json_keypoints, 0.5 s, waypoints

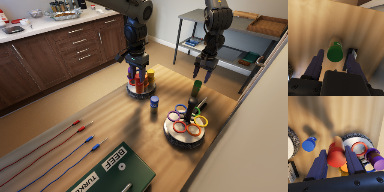R 351 -50 192, 1 1 -100, -99 -13 -1, 40. L 541 238 129, 0 0 -100, 100 0 0, 54. Base. Camera 738 -401 579, -50 50 -70, 71 70 -1
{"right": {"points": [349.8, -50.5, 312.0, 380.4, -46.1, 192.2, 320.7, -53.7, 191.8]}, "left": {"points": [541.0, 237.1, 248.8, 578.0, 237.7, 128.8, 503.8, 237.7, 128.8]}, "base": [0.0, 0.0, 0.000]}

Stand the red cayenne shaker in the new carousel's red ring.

{"right": {"points": [272.2, -26.8, 330.0, 297.4, -26.7, 210.1, 247.2, -27.0, 210.0]}, "left": {"points": [541.0, 237.5, 249.2, 578.0, 238.1, 129.2, 503.9, 238.1, 129.2]}, "base": [0.0, 0.1, 0.000]}
